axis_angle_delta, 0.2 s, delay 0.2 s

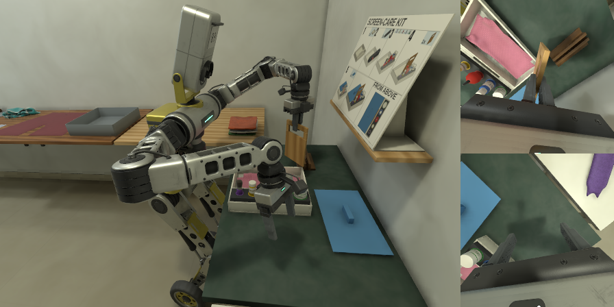R 454 -323 151, 24 -9 -97, -34 -94 0, 90. L 441 129 232, 0 0 -100, 69 73 0, 7. Base. Camera 499 -783 619, -32 81 -49, 94 33 -6

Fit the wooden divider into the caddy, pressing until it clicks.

right position: 0.0 0.0 0.0
left position: -2.2 -6.8 0.7; rotation: -0.01 -0.02 1.00 17.2; gripper: 0.0
base: 0.0 0.0 0.0
